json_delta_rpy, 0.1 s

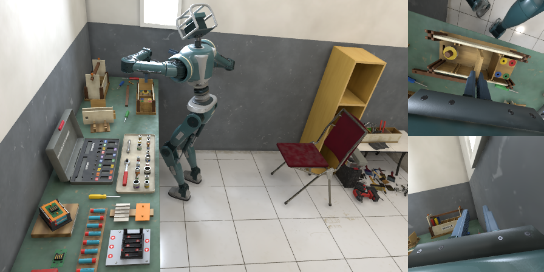R 397 -327 287, 94 29 20, 29 -96 0, 31. L 356 115 192, 1 0 -100, -54 84 0, 5. Base. Camera -745 1898 1143, 26 -79 -56, -92 -39 11

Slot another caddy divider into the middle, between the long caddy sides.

{"left": {"position": {"x": 0.0, "y": 0.0, "z": -3.6}, "rotation": {"roll": -0.1, "pitch": 0.3, "yaw": 0.0}, "grip": 0.00}}
